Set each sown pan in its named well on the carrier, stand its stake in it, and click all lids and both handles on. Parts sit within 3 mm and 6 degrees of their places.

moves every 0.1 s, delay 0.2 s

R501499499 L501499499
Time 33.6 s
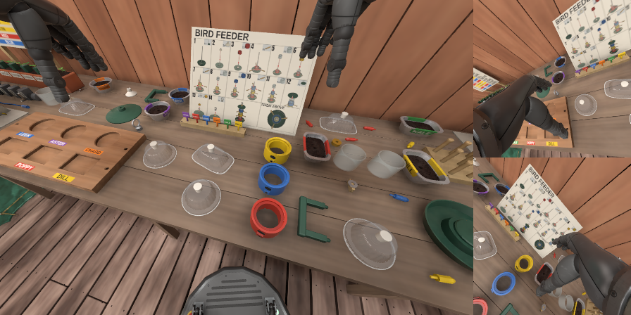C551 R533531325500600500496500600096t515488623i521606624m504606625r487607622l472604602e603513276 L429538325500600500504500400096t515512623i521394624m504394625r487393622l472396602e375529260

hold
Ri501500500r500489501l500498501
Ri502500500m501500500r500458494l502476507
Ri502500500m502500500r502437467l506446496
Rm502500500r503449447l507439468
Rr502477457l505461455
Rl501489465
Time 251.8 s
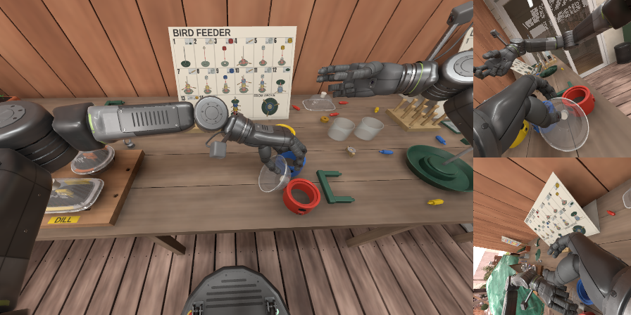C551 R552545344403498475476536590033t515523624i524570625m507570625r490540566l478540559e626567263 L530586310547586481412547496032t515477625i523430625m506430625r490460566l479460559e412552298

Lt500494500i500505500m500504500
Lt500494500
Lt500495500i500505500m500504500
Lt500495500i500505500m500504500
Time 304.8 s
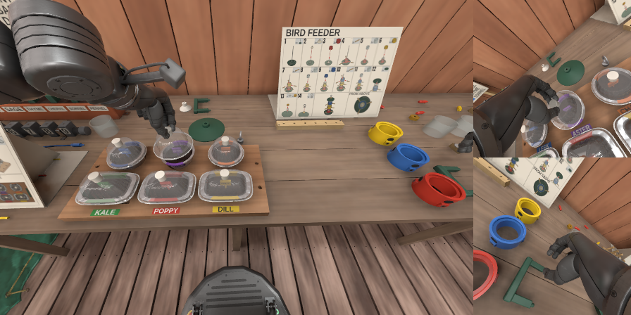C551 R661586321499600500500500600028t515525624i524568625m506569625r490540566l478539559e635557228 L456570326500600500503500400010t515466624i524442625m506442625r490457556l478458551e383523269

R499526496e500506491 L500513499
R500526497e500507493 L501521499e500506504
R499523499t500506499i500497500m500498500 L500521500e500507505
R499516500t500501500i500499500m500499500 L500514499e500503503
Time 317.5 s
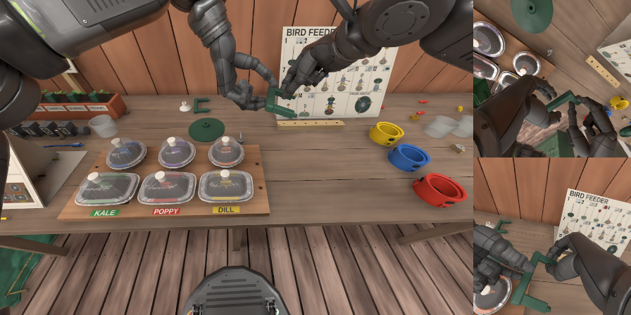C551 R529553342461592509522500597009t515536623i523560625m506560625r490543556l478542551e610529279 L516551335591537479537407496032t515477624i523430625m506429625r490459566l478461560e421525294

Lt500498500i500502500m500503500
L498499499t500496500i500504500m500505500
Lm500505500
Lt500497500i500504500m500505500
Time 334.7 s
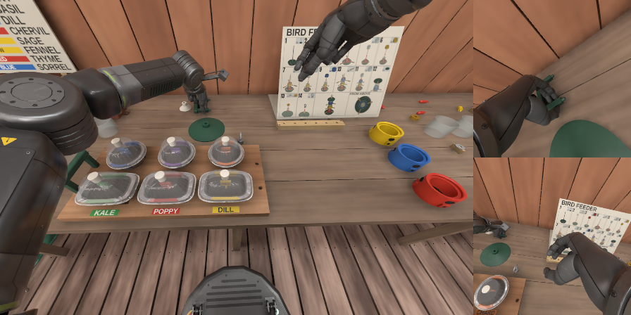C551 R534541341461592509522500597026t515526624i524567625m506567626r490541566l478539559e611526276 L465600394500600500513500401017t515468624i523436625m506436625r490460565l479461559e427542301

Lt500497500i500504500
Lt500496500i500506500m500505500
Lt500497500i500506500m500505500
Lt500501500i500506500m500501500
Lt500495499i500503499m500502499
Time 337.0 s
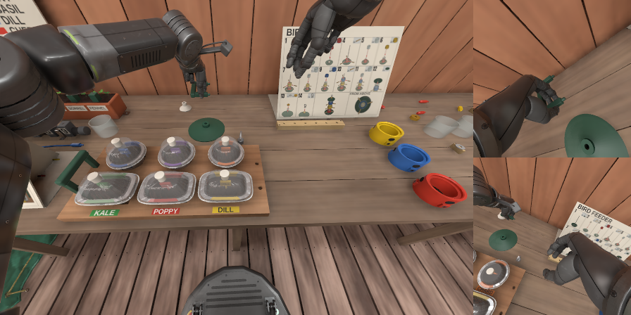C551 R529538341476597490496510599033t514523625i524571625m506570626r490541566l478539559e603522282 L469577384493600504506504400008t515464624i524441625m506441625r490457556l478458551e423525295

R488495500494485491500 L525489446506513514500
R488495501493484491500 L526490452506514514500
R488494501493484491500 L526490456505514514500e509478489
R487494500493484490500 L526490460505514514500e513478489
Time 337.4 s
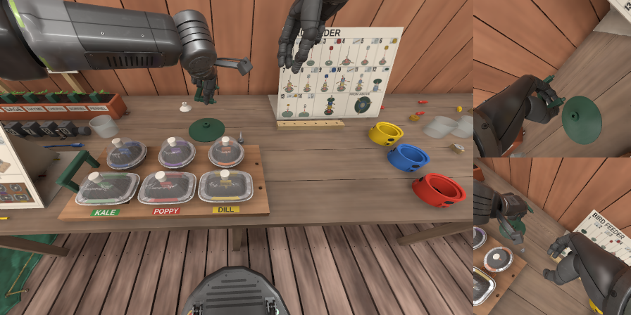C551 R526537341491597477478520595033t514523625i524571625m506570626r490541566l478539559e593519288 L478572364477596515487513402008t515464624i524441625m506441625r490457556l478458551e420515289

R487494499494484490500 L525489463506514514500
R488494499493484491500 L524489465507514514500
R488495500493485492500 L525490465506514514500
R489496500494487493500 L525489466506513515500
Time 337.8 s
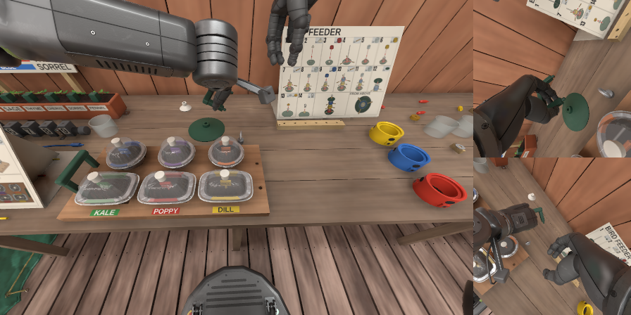C551 R522534341510594468461533586033t514523625i524571625m506570626r490541566l478539559e581516292 L487568350464589529466516407008t515464624i524441625m506441625r490457556l478458551e425507285

R491496499496490494500 L525489466506513515500e524481489
R495497498498493496500 L525490466507514514500e521486491
R498498498499497498500 L525490467506514514500e517494497
L524491470506514514500
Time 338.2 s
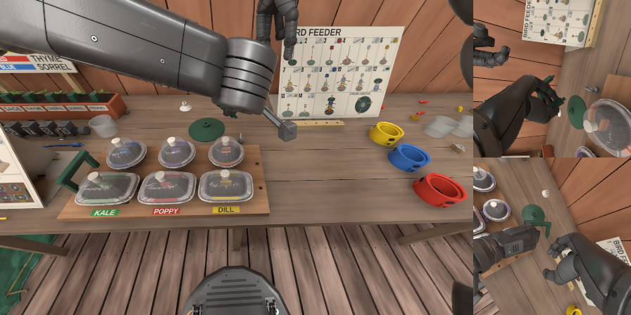C551 R519533341522591465452542577033t514523625i524571625m506570626r490541566l478539559e572514294 L496564338454577544447516417008t515464624i524441625m506441625r490457556l478458551e433500281

L524490474506513514500
L523490478507513514500e520494495
L523489482507514514500e517501501
L522490487506514514500e515502502
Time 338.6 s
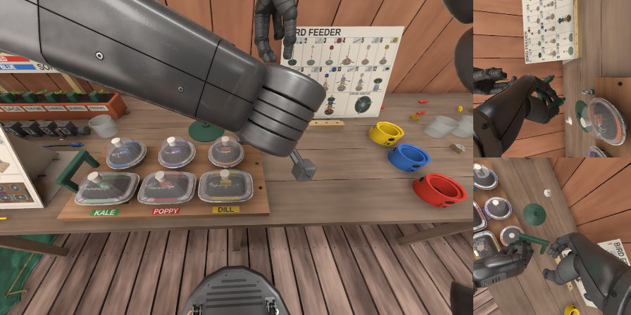C551 R519533341523591464452542577033t514523625i524571625m506570626r490541566l478539559e572514294 L504561329450565557432511427008t515464624i524441625m506441625r490457556l478458551e439498279

L521491492506513514500
L518491495506511512500t502476490
L514493497505509509500e509501500
L509495499503506506500e503504504
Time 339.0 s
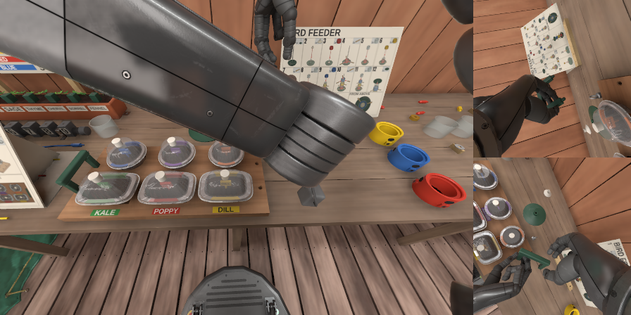C551 R519533342523591464452542577033t514523625i524571625m506570626r490541566l478539559e572514294 L513557326450550571419503441008t515464624i524441625m506441625r490457556l478458551e445498279

hold
hold
hold
hold
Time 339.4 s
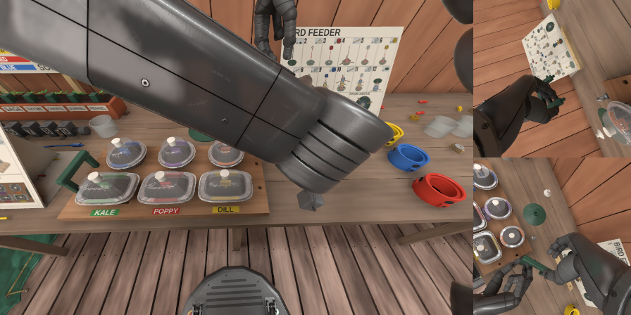C551 R519533341523591464452542577033t514523625i524571625m506570626r490541566l478539559e572514294 L517555326452544576415499447008t515464624i524441625m506441625r490457556l478458551e448498279

hold
hold
R498498499
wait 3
R501508495501499501500
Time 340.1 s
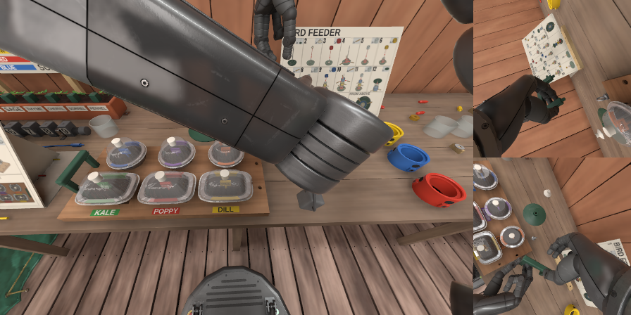C551 R519533342523591464452542577033t514523625i524571625m506570626r490541566l478539559e571514294 L516555326452544576415499447008t515464624i524441625m506441625r490457556l478458551e448498279

R504517491501499502500
R506525489501499502500e527513499
R507525489500499502500e526512497
R505523490500499501500
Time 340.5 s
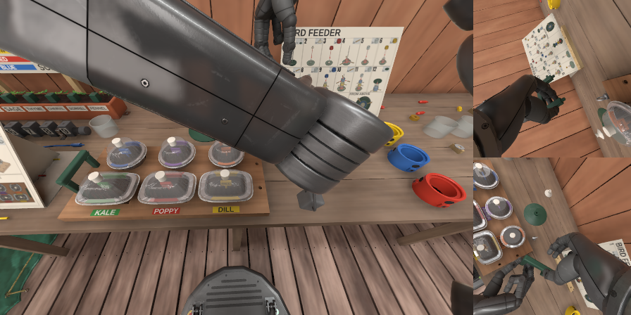C551 R520537340522591465451541577033t514523625i524571625m506570626r490541566l478539559e578517294 L517555326452544576415499447008t515464624i524441625m506441625r490457556l478458551e448498279

R504518491
R501510494
hold
hold
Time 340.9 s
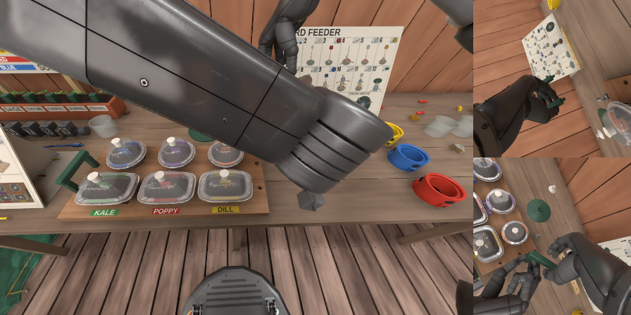C551 R522546336521592466449540576033t514523625i524571625m506570626r490541566l478539559e584521293 L516555326452544576415499447008t515464624i524441625m506441625r490457556l478458551e448498279

R499499499t501505500i500497500m500497500
Rt501508500i500495500m500494500
Ri500495500
Rt500506500i500495500m500494500
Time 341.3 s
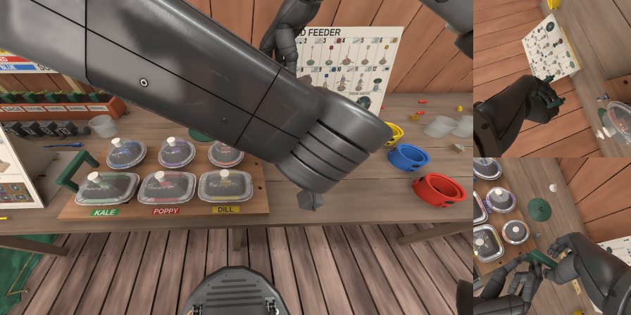C551 R522547336521592466449540576026t515527625i524568625m506568626r490541566l478539559e584521294 L516555326452544576415499447008t515464624i524441625m506441625r490457556l478458551e448498279

Rt500506500i500495500m500494500
Rt500506500i500495500m500494500
Rt500501500i500495500m500494500
Rt500501499i500495500m500499499
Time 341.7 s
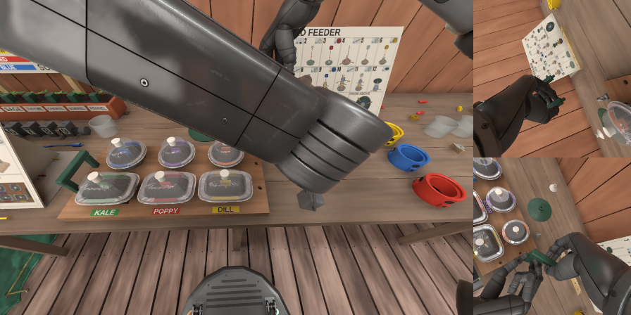C551 R522547336521592466449540576015t515533625i524563625m506562626r490541566l478539559e584521294 L516555326452544576415499447008t515464624i524441625m506441625r490457556l478458551e448498279

Rt500510497i499497499m500496498r500500499
Rt502522493i498494498m500492496r500500497l501500498
Rt503531488i498489495m499487494 Li497514495m500512495
Rt503531487i498487495m499485493r500500497l501500497
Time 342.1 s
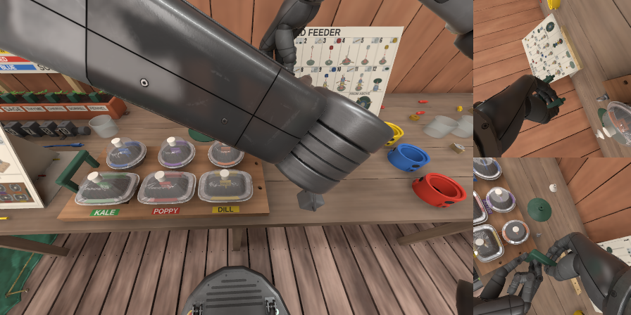C551 R522547336521592466449540576012t515534625i524561626m506560626r490541565l479539559e584521294 L516555326452544576415499447008t515464624i524441625m506441625r490457556l478458551e448498279

Ri498486495r500500497
Rl501500498
Rr500500497l500500498
Rl500500498
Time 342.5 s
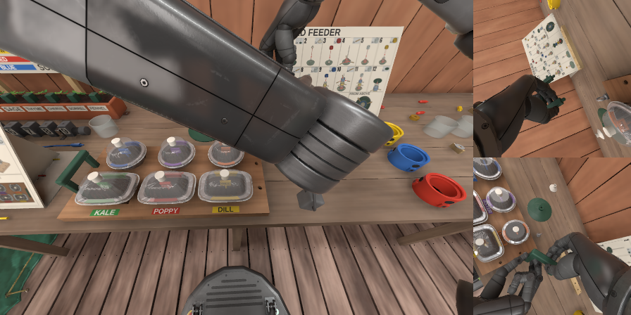C551 R522547336521592466449540576010t515535625i524560625m507560626r490540562l479539556e584521294 L516555326452544576415499447008t515465624i523441625m507441625r490457556l478458551e448498279

hold
Rr500501497l500501498
Lt501488496i499507498m500506498
Lt501500500i500501500m500501500
Rr500501498l500501498 Lt500501500i500499500m500499500
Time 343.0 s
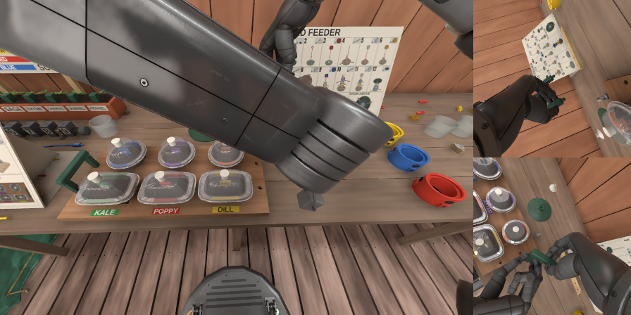C551 R522547336521592466449540576010t515535625i524560626m507560626r490540559l479540553e584521294 L516555326452544576415499447008t515465624i523441625m507441625r490457556l478458551e448498279

Lt500501500i500498500m500498500
Lt500501500i500498500m500498500
Rt504529487r499502499 Lt500502500i500497500m500497500
Lt500507500i500494500m500494500r500502504l500501501
Lt500506500m500494499l501502505
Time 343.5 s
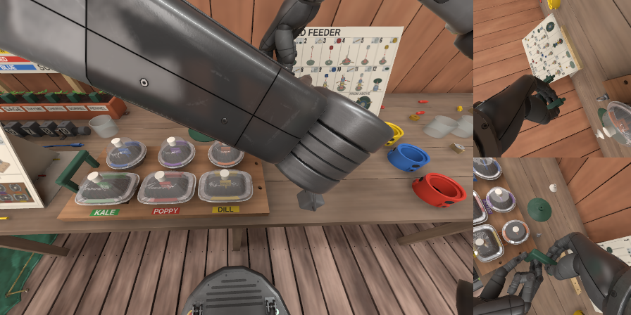C551 R522547336521592466449540576010t515535625i524560626m507560626r490542556l478541551e584521294 L516555326452544576415499447013t515467624i523439626m507439626r490457556l478458551e448498279

Lr500502507l500501504
Lr500500504l500501503
Lr500500504l500500502
hold
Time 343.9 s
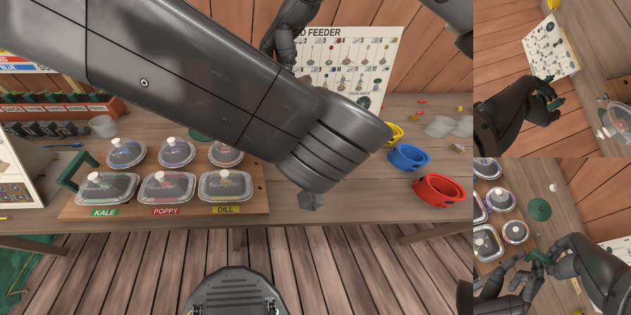C551 R522547336521592466449540576010t516535625i524561626m507560626r490543556l478541551e584521294 L516555326452544576415499447025t515473624i523433626m507433625r490459560l478460555e448498279

Lr500500502l501500502
Lr500500502
Ll500500502
Lr500501501l500500502
hold
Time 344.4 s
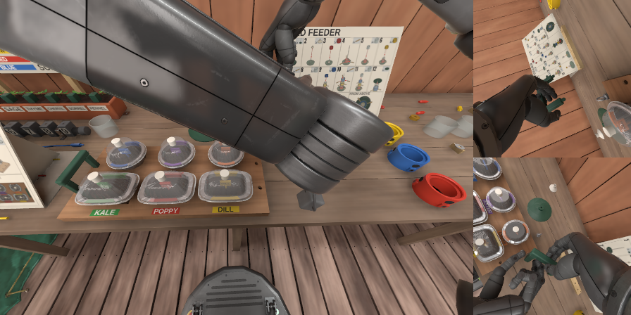C551 R522547336521592466449540576010t516535625i524561626m507560626r490543556l478541551e584521294 L516555326452544576415499447026t515473624i523433626m507432625r490459565l479461558e448498279

L500498497
L506493488e502505505
R499499498500499500500 L510487478500500499500e504511510
R498501495501496502500 L503485470498498496500e498511511
R497504491503491504500 L489487469495495493500e489504505
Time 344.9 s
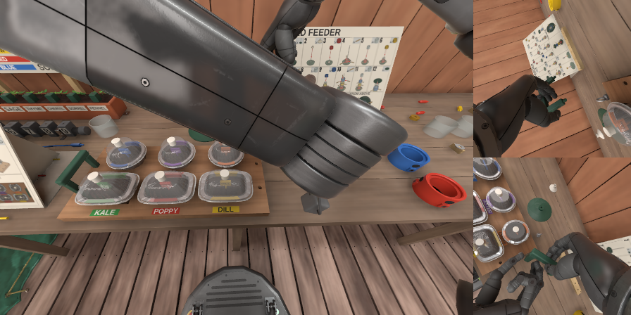C551 R522547336521592466449540576010t516535625i524561626m507560626r490543556l478541551e584521293 L518554323452544576415499447026t515473624i523433626m507432625r490460566l478461559e448498280

R495507486504486506500 L469494475492492489500
R494509483504483507500 L455501482490490487500
R494510482504481507500 L447505487489489486500
R494511482505481507500 L445505488489489486500
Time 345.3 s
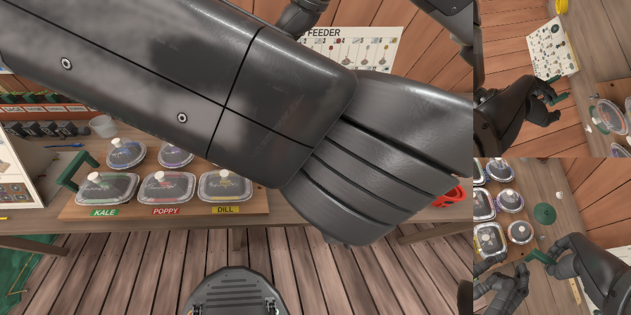C551 R521549333520594472437534570010t516535625i524561626m507560626r490543556l478541551e588523293 L512551313453555569419504442026t515473624i523433626m507432625r490460566l478461559e443501282

R494511481505480507500 L445506489489489485500e440513495
R495510480504480508500 L445506491488489485500e437517491
R495510481504480508500 L445506495488489485500e435522487
R495511482504480507500 L444506499488489486500e434528483
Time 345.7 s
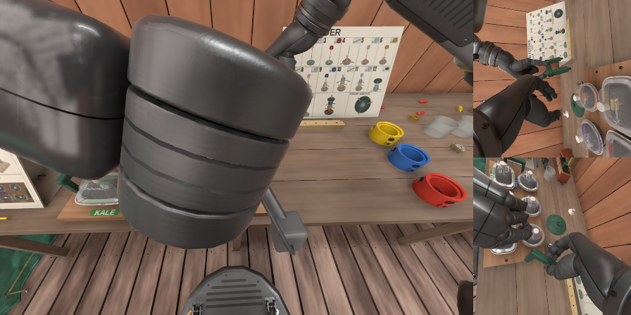C551 R518554326516597484416522550010t516535625i524561626m507560626r490543556l478541551e596531292 L489554308458575551431510429026t515473624i523433626m507432625r490460566l478461559e416506281

R494511482504480507500 L444507504488489486500e434533478
R495511482503480507500 L445507509488489486500e439536473
R495511481503480507500i497485494 L444506514488489485500
R496515481503480507500 L445506517489490485500
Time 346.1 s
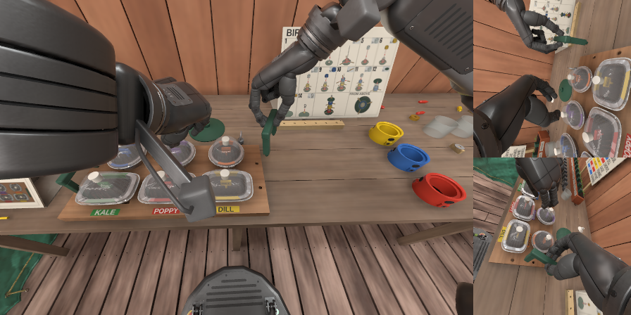C551 R516559320509599493404511526010t516535625i524561626m507560626r490543556l478541551e601538291 L468558309468589532444510418026t515473624i523433626m507432625r490460566l478461559e391519274

R496522482503481507500e511520496 L444506520489490485500
R497531485503483506500 L444507521489490485500
R498534489502489503500 L445507521489490486500
R500530495501495502500 L448506520489490487500
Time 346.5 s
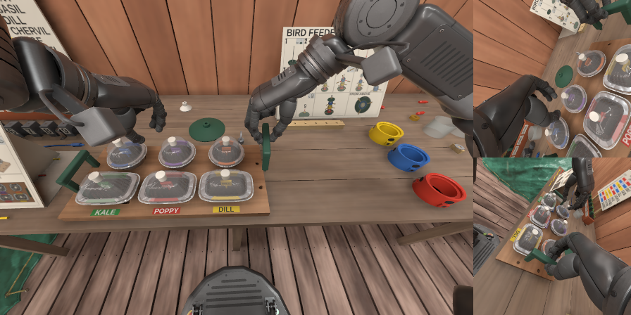C551 R515566314503600499400503504010t516535625i523561626m507560626r490543556l478541551e604544290 L450560315482597517455507411026t515473624i523433626m507432625r490460566l478461559e376531263

R500518498 L457505517491492489500
R501508499 L468504513494494492500
R501500499 L483501506497497496500
hold
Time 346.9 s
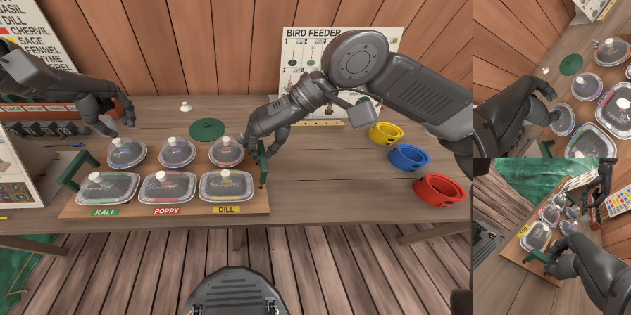C551 R514576312500600500400500497010t516535625i523561626m507560626r490543556l478541551e607551289 L431564322499600501468501405026t515473624i523433626m507432625r490460566l478461559e367542251

hold
hold
hold
hold
